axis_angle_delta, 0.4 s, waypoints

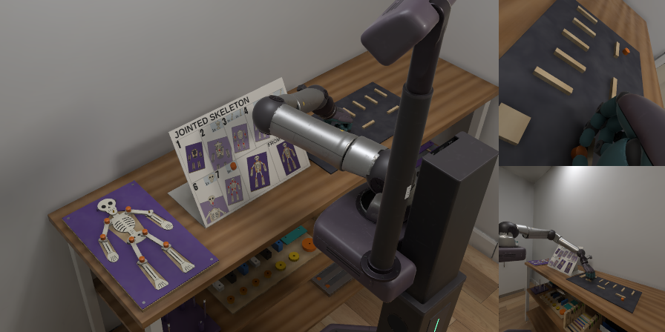R 529 -341 9, 0 0 -100, -11 -99 0, 3, tips 17 32 106, 18 58 108, 6 43 73, -10 41 65, -21 39 59. Base. Camera -569 975 1364, 57 -49 -66, -65 -76 0

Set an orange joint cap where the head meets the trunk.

position: -0.3 0.5 3.5; rotation: 0.44 -0.25 0.86 0.9; gripper: 0.0; thumb: 0.1 0.4 -0.1; index: 0.1 -0.5 -0.2; middle: 0.0 0.0 -0.4; ring: 0.0 0.0 -0.4; little: 0.1 0.0 -0.4
base: 0.0 0.0 0.0
